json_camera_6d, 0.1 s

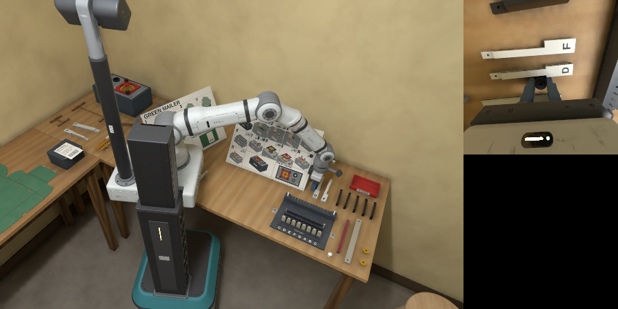R 398 155 1622, -6 73 68, -46 58 -67, 22. Base. Camera 2012, 5 -73 -68
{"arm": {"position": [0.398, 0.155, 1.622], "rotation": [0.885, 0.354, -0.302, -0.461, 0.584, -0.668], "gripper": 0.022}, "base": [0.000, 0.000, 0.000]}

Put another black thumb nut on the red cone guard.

{"arm": {"position": [0.398, 0.151, 1.619], "rotation": [0.885, 0.354, -0.302, -0.461, 0.583, -0.668], "gripper": 0.000}, "base": [0.000, 0.000, 0.000]}
